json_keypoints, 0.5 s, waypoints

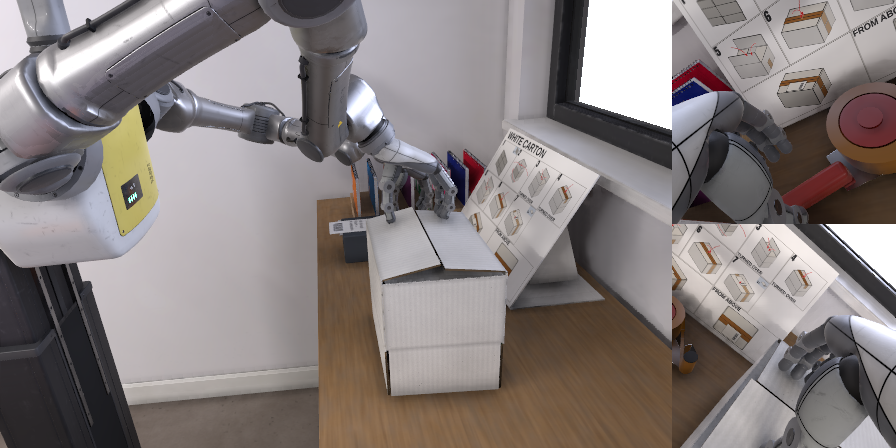R 598 -2 1033, 1 0 -100, 100 7 1, 74, tips 11 6 133, 25 96 135, 6 95 134, -12 96 131. L 657 341 905, -9 -3 -100, -97 -21 9, 55, tips 13 -15 134, 25 -87 135, 7 -87 136, -11 -88 132. Base. Camera 429 -822 1365, 3 92 -38, 99 -7 -9
{"right": {"points": [597.6, -2.1, 1153.0, 551.7, -5.5, 1032.7, 645.2, 1.0, 1033.3], "thumb": [11.3, 5.9, 133.3], "index": [24.6, 96.2, 135.3], "middle": [6.3, 95.3, 134.4], "ring": [-11.6, 96.3, 131.0]}, "left": {"points": [667.4, 344.7, 1024.2, 620.5, 333.5, 908.0, 693.7, 349.4, 901.3], "thumb": [12.8, -15.3, 134.1], "index": [24.7, -86.7, 135.5], "middle": [6.6, -86.7, 135.7], "ring": [-11.5, -87.9, 131.7]}, "base": [0.0, 0.0, 0.000]}

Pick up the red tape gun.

{"right": {"points": [598.1, -2.8, 1141.0, 551.5, -6.3, 1020.9, 645.4, 0.3, 1021.2], "thumb": [11.6, 5.8, 133.5], "index": [24.9, 96.8, 135.4], "middle": [6.3, 96.7, 135.1], "ring": [-11.6, 96.4, 131.1]}, "left": {"points": [670.8, 346.7, 1012.8, 624.1, 335.6, 896.5, 697.0, 352.8, 889.9], "thumb": [12.7, -15.3, 134.2], "index": [24.5, -86.9, 135.3], "ring": [-11.5, -87.8, 131.7]}, "base": [0.1, 0.0, 0.000]}
